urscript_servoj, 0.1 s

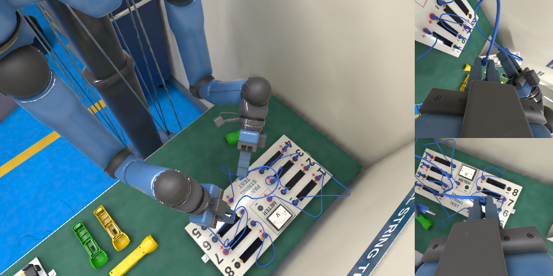R joints -13 17 122 13 -103 -13, 559 -56 300, 50 34 -80, 55 -84 -1, 11. L joints -4 7 132 36 -99 56, 501 56 321, 46 -62 -63, 33 -55 77, 12. Torso joints 737. Base. Camera 606 -170 1011, -32 29 -90, 68 73 -1
servoj([-0.2239, 0.2903, 2.1273, 0.2255, -1.7970, -0.2294]) # right
rq_move(225) # right
servoj([-0.0711, 0.1292, 2.3035, 0.6307, -1.7237, 0.9840]) # left
rq_move(221) # left
set_torso([0.737])
set_base([0.000, 0.000, 0.0000])

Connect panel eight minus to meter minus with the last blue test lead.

servoj([-0.1953, 0.3120, 2.0778, 0.2551, -1.7844, -0.3058]) # right
rq_move(255) # right
servoj([-0.0734, 0.1264, 2.2766, 0.6012, -1.6984, 0.8834]) # left
rq_move(254) # left
